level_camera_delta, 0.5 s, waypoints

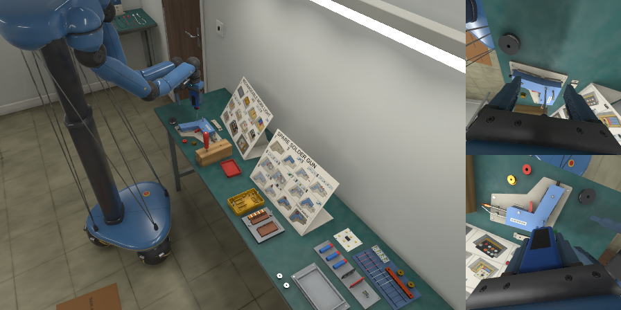R -201 1089 1639, 0 100 0, -85 0 53, 46. L -273 1156 1726, 19 92 -34, 87 0 49, 81. Base. Camera 1289, 1 68 73, 100 -1 0

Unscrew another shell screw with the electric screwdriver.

R466484483500500500490 L500500500 B500500500
